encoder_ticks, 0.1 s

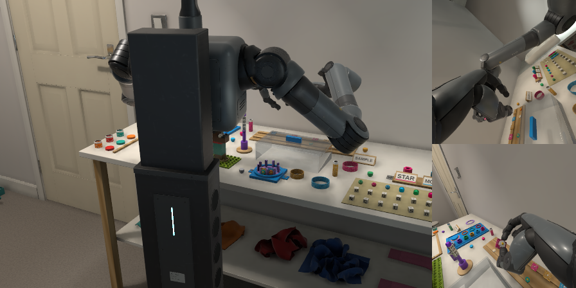R joints 1 48 5 114 91 -63 12, 524 -245 194, -11 71 -69, 96 25 11, 7, tips 17 29 108, 25 60 109, 6 44 65, -13 42 58. L joints 46 32 -69 125 27 -34 20, 394 -201 229, 22 -50 -84, -8 85 -52, 10, tips 17 -28 124, 25 -64 125, 6 -44 74, -13 -40 66. Torso joints 651. Base. Camera -1179 -463 725, 88 29 -38, 30 -95 -3
2054,2593,2110,3346,3083,1332,2185,7,17,29,108,25,60,109,6,44,65,-13,42,58,2570,2416,1260,3467,2354,1656,2281,10,17,-28,124,25,-64,125,6,-44,74,-13,-40,66,651,0,0,2048

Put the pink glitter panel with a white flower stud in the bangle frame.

2035,2571,2166,3348,3185,1293,2169,0,18,33,107,25,56,108,6,44,66,-13,41,59,2509,2358,1308,3449,2231,1599,2338,10,17,-28,124,25,-64,125,6,-44,75,-13,-41,66,651,0,0,2048
